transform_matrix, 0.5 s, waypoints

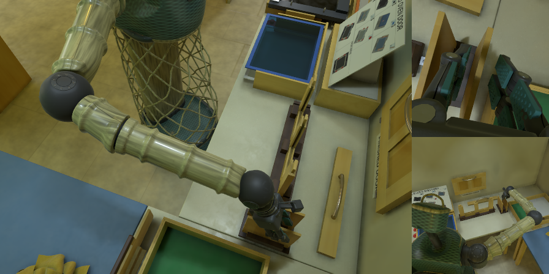R 951 -395 172, 41 19 -89, 42 -91 0, 36. Camera 952 -695 1003, -37 38 -85, 71 70 0
matrix: 0.810 0.416 0.414 0.951 0.370 -0.909 0.189 -0.395 0.455 0.000 -0.890 0.172; gripper: 0.036

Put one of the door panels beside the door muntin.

matrix: 0.809 0.415 0.415 0.950 0.370 -0.910 0.188 -0.394 0.456 0.001 -0.890 0.157
